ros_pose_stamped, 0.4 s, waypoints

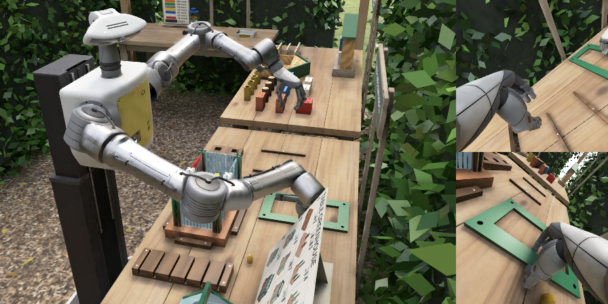R 681 18 3, 0 1 -100, 0 100 1, 20, tips 16 25 122, 17 75 123, 6 47 80, -11 43 71. L 560 440 240, 1 -1 -100, -100 9 -1, 42, tips 14 -22 134, 25 -80 135, 6 -80 135, -11 -80 132. Base. Camera 761 -1188 926, -23 84 -48, 96 26 -1
right_pose: {position: {x: 0.6811, y: 0.0175, z: 0.0032}, orientation: {x: -0.002, y: 1.000, z: 0.004, w: 0.001}}
right_gripper: {position: 0.0201}
right_thumb: {thumb_x: 0.0155, thumb_y: 0.0250, thumb_z: 0.1218}
right_index: {index_x: 0.0174, index_y: 0.0754, index_z: 0.1230}
right_middle: {middle_x: 0.0063, middle_y: 0.0473, middle_z: 0.0801}
right_ring: {ring_x: -0.0111, ring_y: 0.0431, ring_z: 0.0709}
left_pose: {position: {x: 0.5600, y: 0.4401, z: 0.2398}, orientation: {x: 0.674, y: -0.739, z: 0.005, w: 0.000}}
left_gripper: {position: 0.0420}
left_thumb: {thumb_x: 0.0138, thumb_y: -0.0215, thumb_z: 0.1339}
left_index: {index_x: 0.0245, index_y: -0.0798, index_z: 0.1352}
left_middle: {middle_x: 0.0061, middle_y: -0.0796, middle_z: 0.1355}
left_ring: {ring_x: -0.0111, ring_y: -0.0801, ring_z: 0.1318}
base: {forward: 0.0000, left: 0.0000, turn_left: 0.000}

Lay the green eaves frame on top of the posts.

right_pose: {position: {x: 0.6814, y: 0.0167, z: 0.0001}, orientation: {x: -0.001, y: 1.000, z: 0.002, w: 0.001}}
right_gripper: {position: 0.0000}
right_thumb: {thumb_x: 0.0175, thumb_y: 0.0438, thumb_z: 0.1165}
right_index: {index_x: 0.0203, index_y: 0.0568, index_z: 0.1162}
right_middle: {middle_x: 0.0068, middle_y: 0.0472, middle_z: 0.0775}
right_ring: {ring_x: -0.0110, ring_y: 0.0431, ring_z: 0.0689}
left_pose: {position: {x: 0.5606, y: 0.4403, z: 0.2396}, orientation: {x: 0.674, y: -0.739, z: 0.005, w: 0.000}}
left_thumb: {thumb_x: 0.0137, thumb_y: -0.0216, thumb_z: 0.1338}
left_index: {index_x: 0.0245, index_y: -0.0799, index_z: 0.1352}
left_middle: {middle_x: 0.0061, middle_y: -0.0795, middle_z: 0.1355}
base: {forward: -0.0002, left: 0.0000, turn_left: 0.000}
